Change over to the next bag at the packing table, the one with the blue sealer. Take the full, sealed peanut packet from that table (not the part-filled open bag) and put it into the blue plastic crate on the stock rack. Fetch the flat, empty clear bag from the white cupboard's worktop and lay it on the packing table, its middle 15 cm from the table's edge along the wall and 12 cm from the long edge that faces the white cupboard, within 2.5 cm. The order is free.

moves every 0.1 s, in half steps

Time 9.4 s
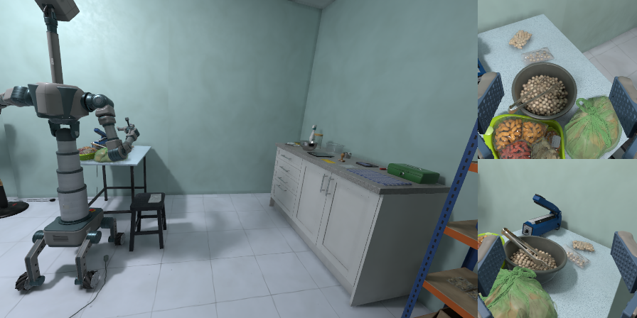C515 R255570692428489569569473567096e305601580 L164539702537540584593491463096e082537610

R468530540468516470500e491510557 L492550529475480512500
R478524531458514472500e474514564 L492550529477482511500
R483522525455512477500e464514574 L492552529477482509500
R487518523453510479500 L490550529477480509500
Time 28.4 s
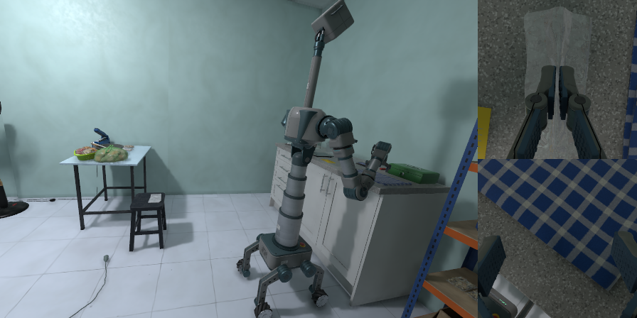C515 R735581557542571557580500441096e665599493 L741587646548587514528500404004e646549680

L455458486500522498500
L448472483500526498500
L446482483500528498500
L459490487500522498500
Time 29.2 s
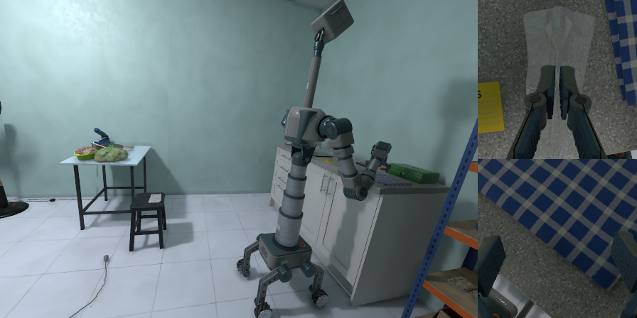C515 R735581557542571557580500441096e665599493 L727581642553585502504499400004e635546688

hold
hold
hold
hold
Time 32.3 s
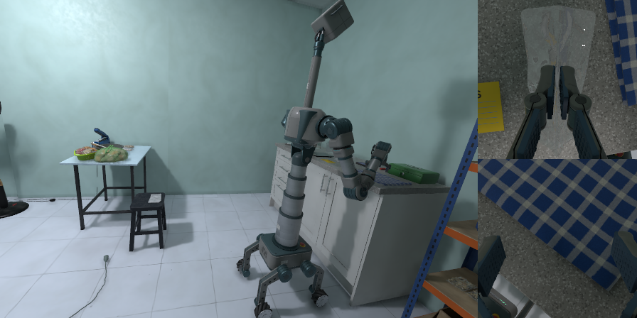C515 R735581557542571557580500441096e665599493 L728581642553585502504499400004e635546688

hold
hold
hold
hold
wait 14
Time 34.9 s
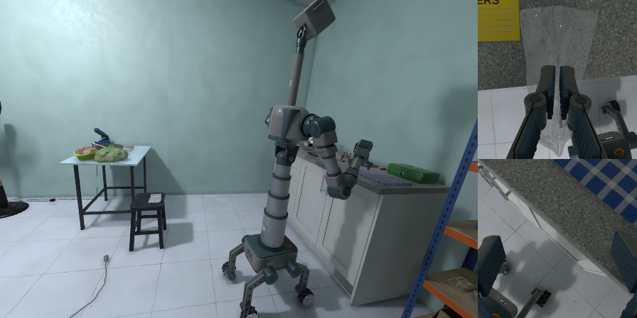C515 R704581561538571560585500447096e642599492 L690581645552585506512499401004e598546684

B435507524
B436507524
B439507522
B445506520
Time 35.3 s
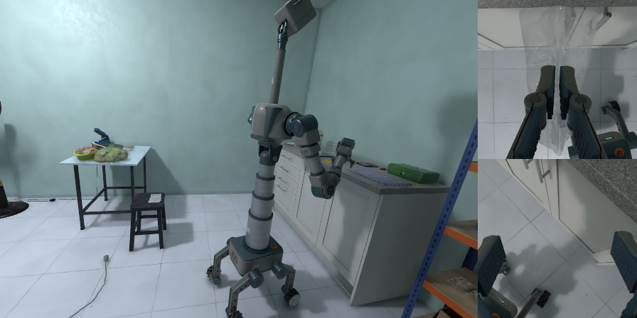C515 R676581562534571562588500453096e620599489 L656580645552585509519499402004e562546677

B453505517
L503498497501500502500 B462505514
B473504510
B485502506
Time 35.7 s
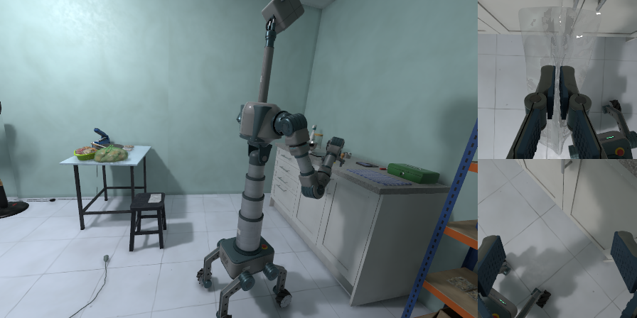C515 R661581562531571564590499456096e606599486 L638580644551585512522500403004e541546672

B496501503
B504504506
B509510512
B513516520
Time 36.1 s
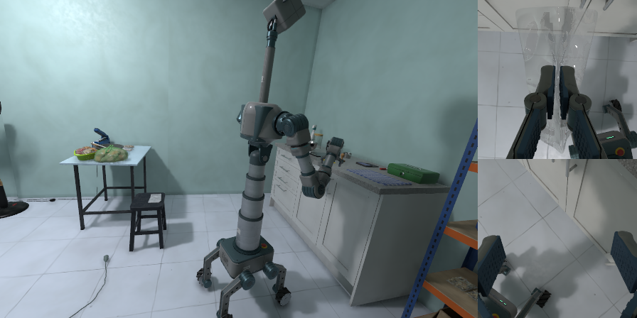C515 R662582567529570565591500459096e607599490 L637580649550585514525501403004e537546674

B517521527
B521526534
B525532541
B528536547
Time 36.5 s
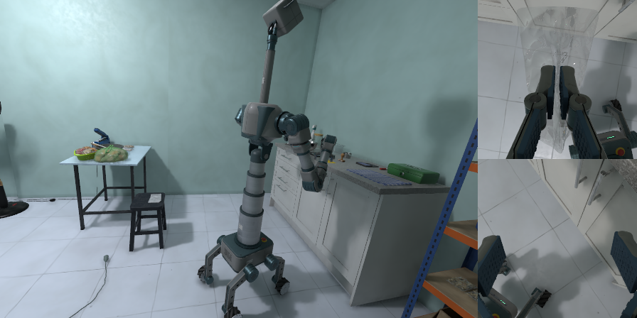C515 R660582597522570567595500469096e613599511 L626580675549585519536500407004e525546687

B531540553
B534543558
B536547562
B538551566
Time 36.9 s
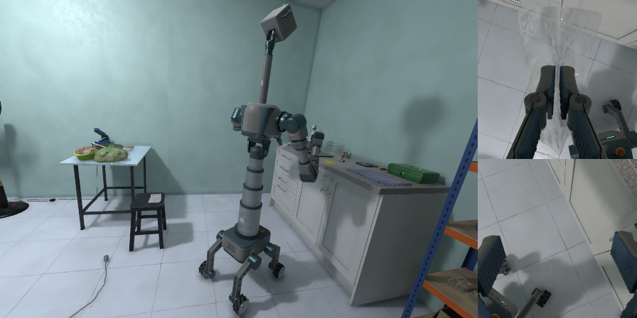C515 R651582642509571570599500487096e620599548 L604580713545585527552500414004e503546707

B540554570
B541556572
B543558575
B543558576
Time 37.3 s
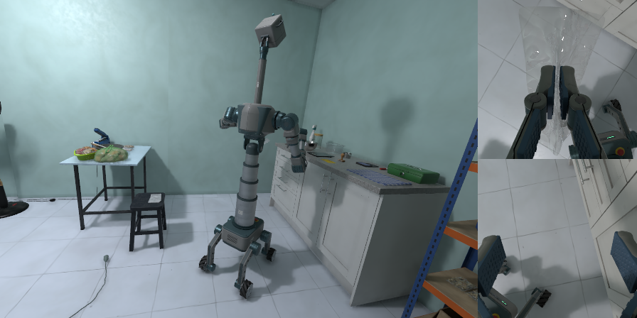C515 R629582695494571570600500509096e619599596 L567581754538585536569500428004e471546725

B543559576
B544559576
B543558575
B542557574
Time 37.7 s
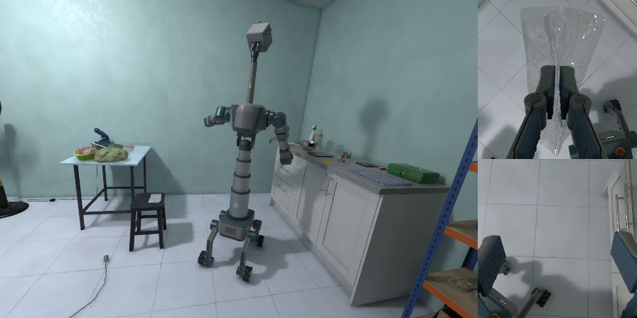C515 R594582744478571567595500531096e608599644 L521581787529585543584500445004e434546737

B540555571
B539552567
B537549563
B534545559
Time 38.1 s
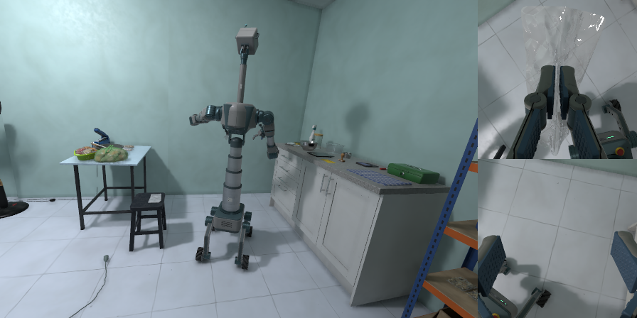C515 R555582779466571562587500549096e588599685 L474581807520585548593500463004e399546740

B531541555
B529537550
B525532543
B521528536
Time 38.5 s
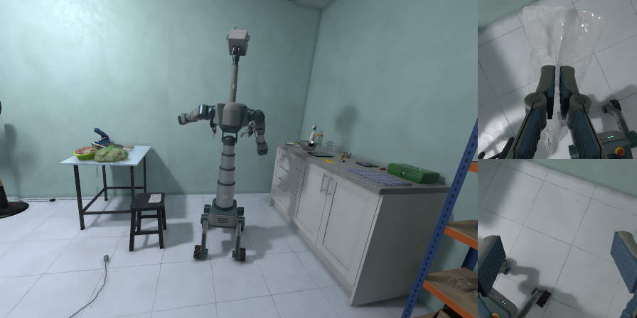C515 R523581798457571556579500561096e568599711 L439581814513585551597499476004e373546738

B518523530
B514517523
B510511516
B505506509
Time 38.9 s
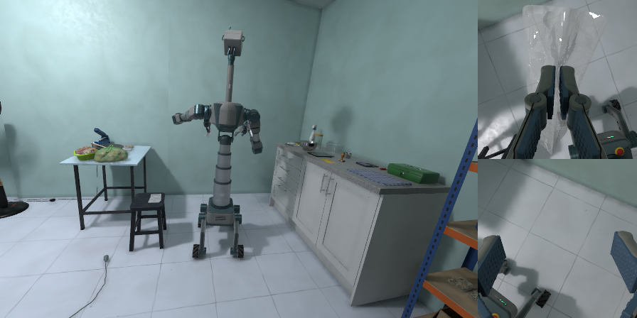C515 R509581805454571553575500566096e558599723 L424581816510585551598500482004e361546736

B503502504
B505499506
B511498513
B517498521
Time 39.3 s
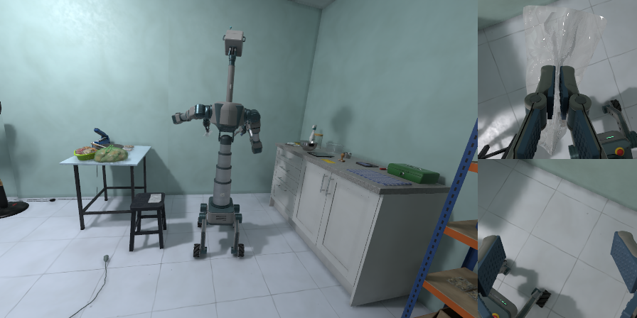C515 R506581809452570552573500568096e556599727 L421580817507585552599500485004e360546736

B523498529
B528498536
B534498542
B539497548
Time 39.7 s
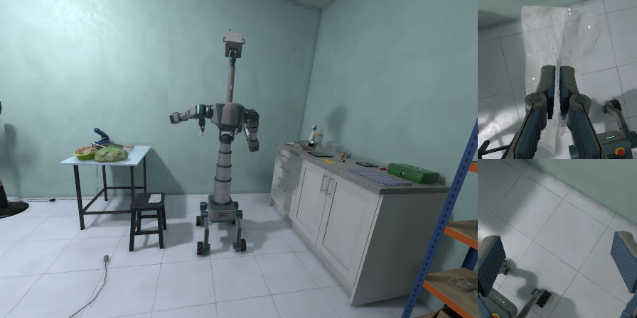C515 R490581824446571546565500576096e550599747 L405580823502585552600500497004e354546734

B543496555
B548496561
B553496566
B556496569
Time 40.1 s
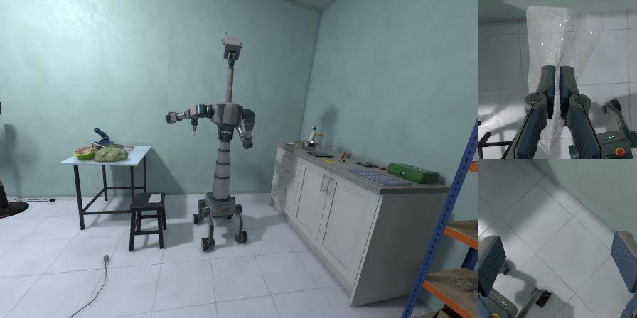C515 R463581845439571535550500587096e536599779 L379580828492585552599500516004e345546731

B559497574
B561497577
B563497580
B565497581
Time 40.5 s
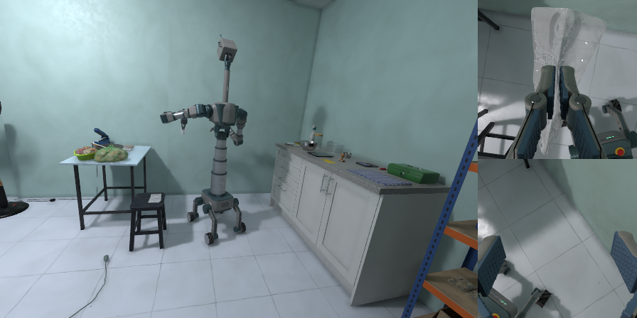C515 R423582863432571520528500596096e510599815 L346580827480585548592500538004e336546724

B567497584
B568497585
B567496585
B566496583
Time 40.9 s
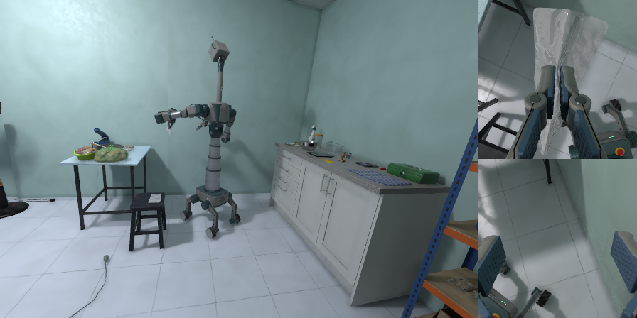C515 R376582871429571502503500600096e473599847 L310581817469585541580500560004e327546715

B566497583
L500498497 B564497580
B562497578
B560497575
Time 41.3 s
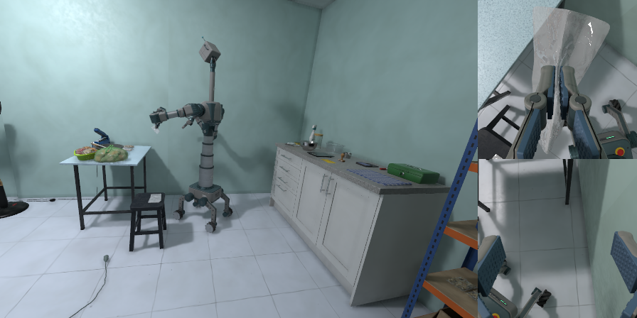C515 R331582868431571485479500598096e431599868 L281581799460585533563500578004e321546705

B557497571
B553496567
B549497562
B544497556
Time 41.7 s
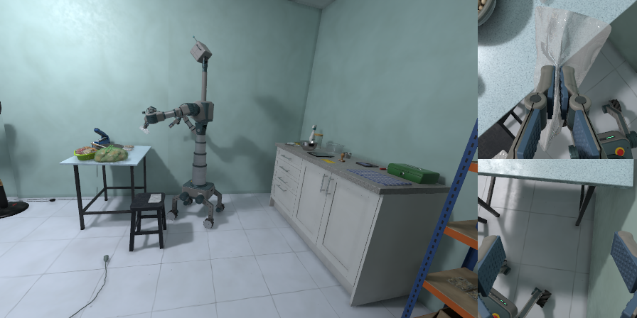C515 R296582857435571472460500592096e392599877 L260581780454585524547500588004e317546695

B539497550
B535497544
B530497537
B524498530
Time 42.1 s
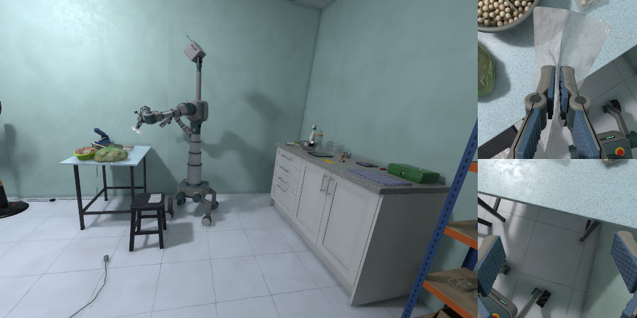C515 R275582847439571464449500586096e366599879 L248581766451585519535500594003e316546688

B518498523
B512499516
B506499509
hold
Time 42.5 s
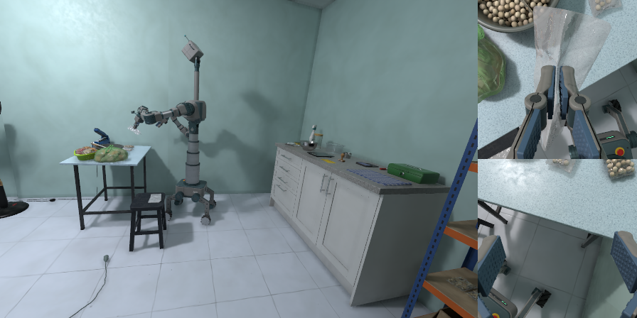C515 R268581843441571462445500584096e356599878 L246581760451585516531500595003e317546685

hold
hold
hold
hold
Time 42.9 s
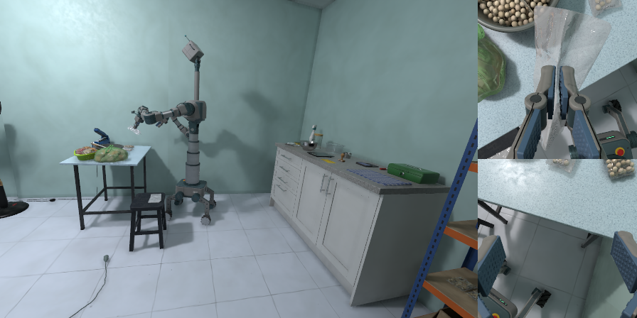C515 R269581843441571462446500584096e356599878 L246581761450585516531500595003e316546685

hold
hold
hold
hold
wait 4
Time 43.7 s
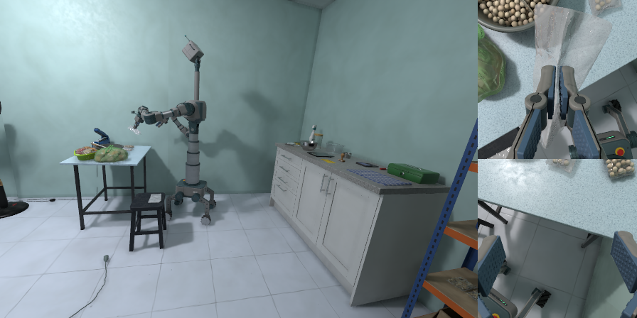C515 R269581843441571462446500584096e356599878 L246581761450585516531500595003e316546685

hold
hold
hold
hold
hold
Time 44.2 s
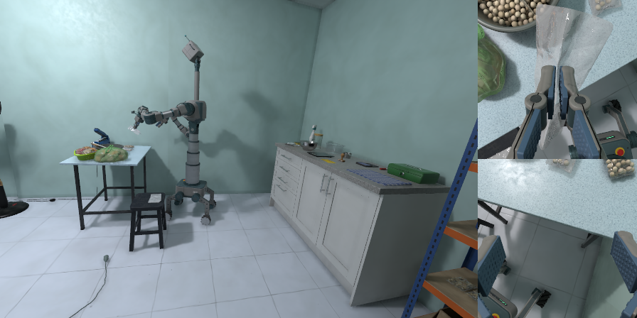C515 R269581843441571462446500584096e356599878 L246581761450585516531500595003e316546685

hold
hold
hold
hold
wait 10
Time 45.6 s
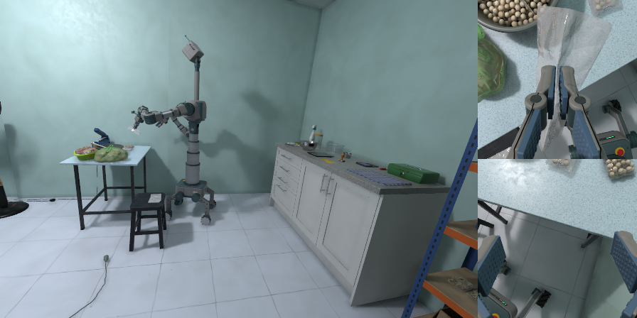C515 R269581843441571462446500584096e356599878 L246581761450585516531500595003e316546685

hold
hold
hold
hold
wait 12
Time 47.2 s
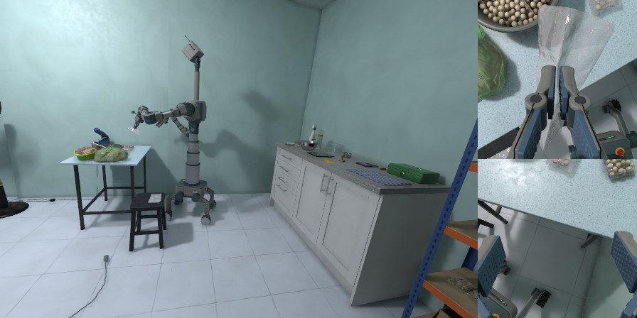C515 R269581843441571462446500584096e356599878 L246581761450585516531500595003e316546685

hold
hold
hold
hold
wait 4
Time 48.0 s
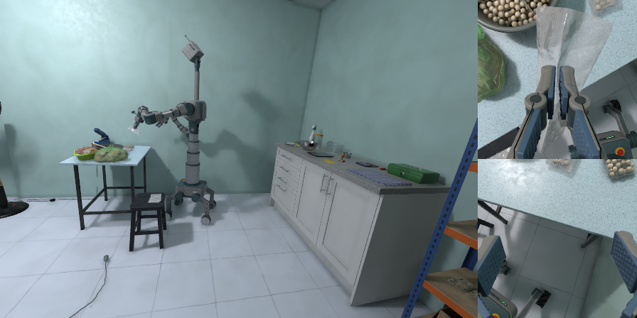C515 R269581843441571462446500584096e356599878 L246581761450585516531500595003e316546685

hold
hold
hold
hold
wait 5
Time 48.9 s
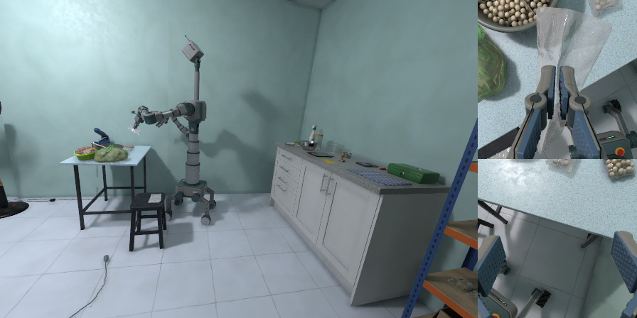C515 R269581843441571462446500584096e356599878 L246581761450585516531500595003e316546685

hold
hold
hold
hold
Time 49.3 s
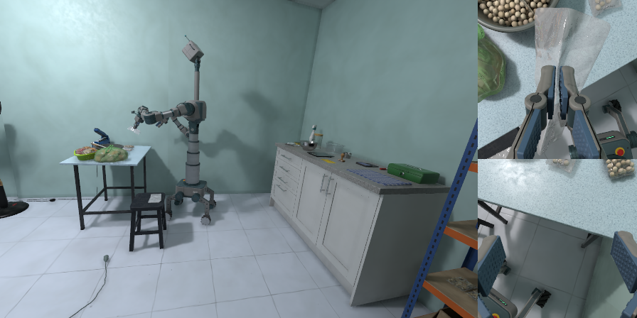C515 R269581843441571462446500584096e356599878 L246581761450585516531500595003e316546685

hold
hold
hold
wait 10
B503501500
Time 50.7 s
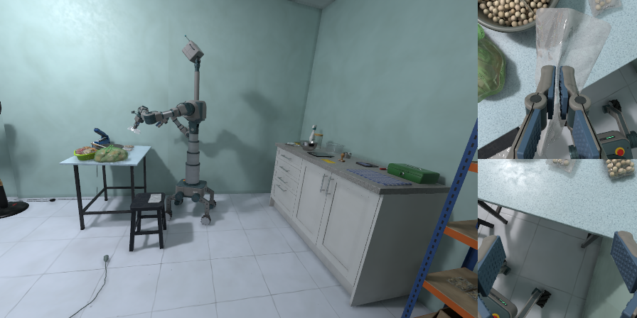C515 R269581843441571462446500584096e356599878 L246581761450585516531500595003e316546685

B512502498
B525505496
B538507494
B549509492
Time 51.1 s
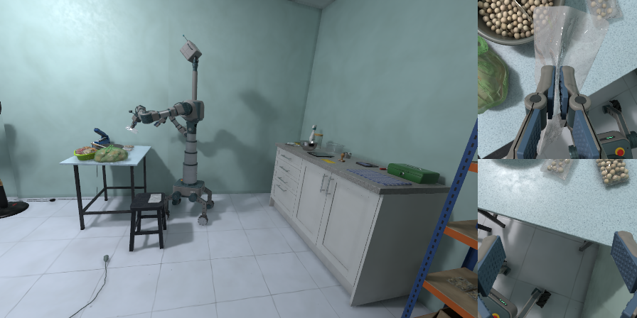C515 R260581843440570462447500585096e347599877 L236580761450585517532500595003e305546685

B556511490
B561512490
B562512490
B559511490
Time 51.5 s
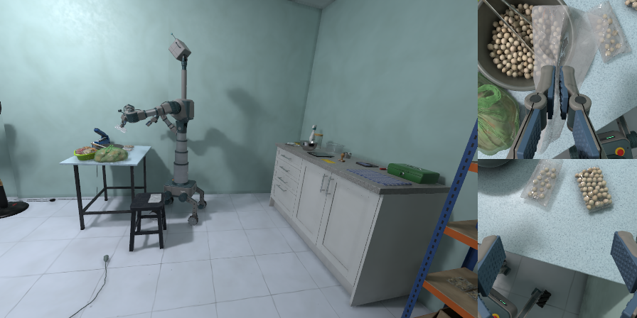C515 R235581843439571464449500586096e324599875 L209581762451585518535500594004e276546684

B553509491
B545508492
B535506494
B521504497
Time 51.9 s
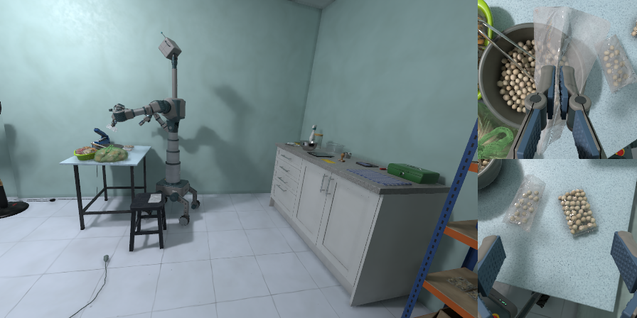C515 R216582844439571466451500587096e306599874 L187581764452586520537500593003e254546684

hold
hold
hold
hold
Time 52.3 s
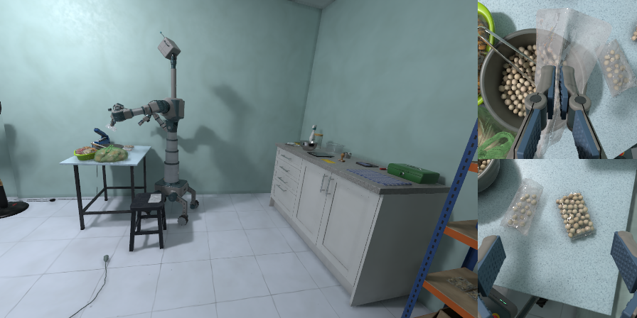C515 R215581844438571466451500587096e304599874 L187580764451585520538500593003e252546684

hold
hold
hold
hold
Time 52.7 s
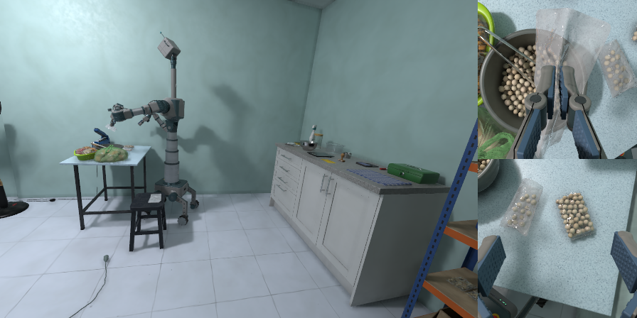C515 R214581844438571466451500587096e304599874 L186581764452585520537500593003e252546684

hold
hold
hold
hold
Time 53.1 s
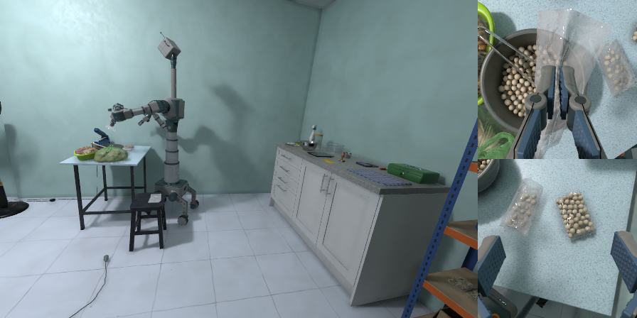C515 R215581844438571466451500587096e304599874 L186581764452585520537500593003e252546684

hold
hold
hold
hold
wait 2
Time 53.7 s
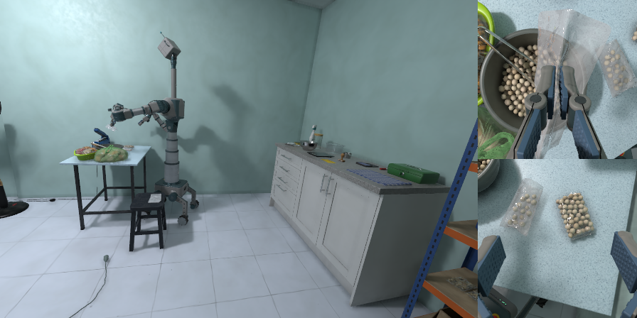C515 R215581844438571466451500587096e304599874 L186581764452585520537500593003e252546684

hold
hold
hold
hold
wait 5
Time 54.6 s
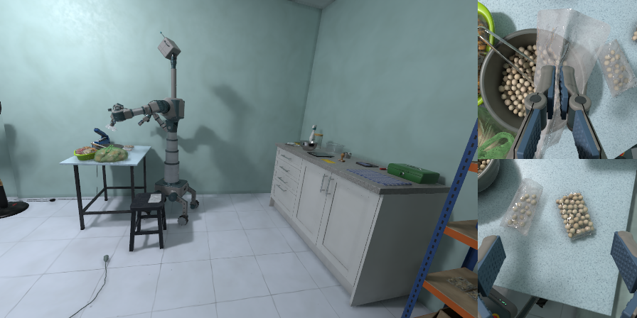C515 R215581844438571466451500587096e304599874 L186581764452585520537500593004e252546684

hold
hold
hold
hold
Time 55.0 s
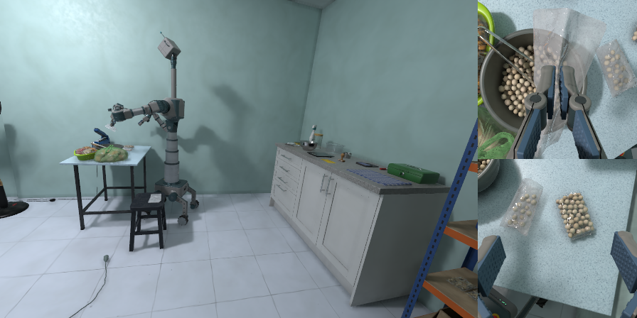C515 R215581844438571466451500587096e304599874 L186581764452585520537500593004e252546684

hold
hold
hold
hold
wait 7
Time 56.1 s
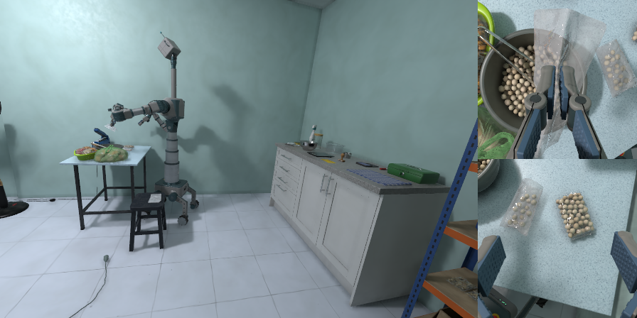C515 R215581844438571466451500587096e304599874 L186581764452585520537500593004e252546684

hold
hold
hold
hold
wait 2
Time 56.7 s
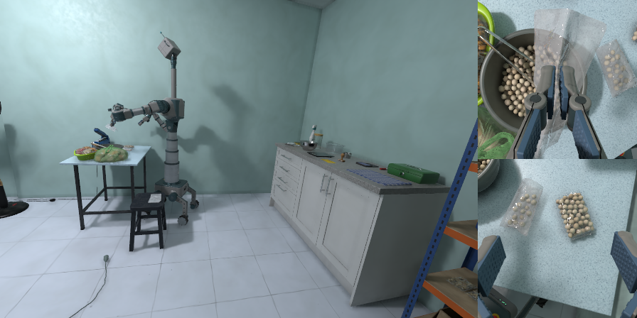C515 R215581844438571466451500587096e304599874 L186581764452585520537500593004e252546684

hold
hold
hold
hold
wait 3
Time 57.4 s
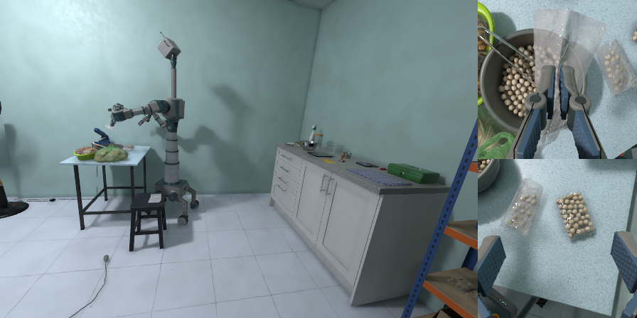C515 R215581844438571466451500587096e304599874 L186581764452585520537500593004e252546684

hold
hold
hold
hold
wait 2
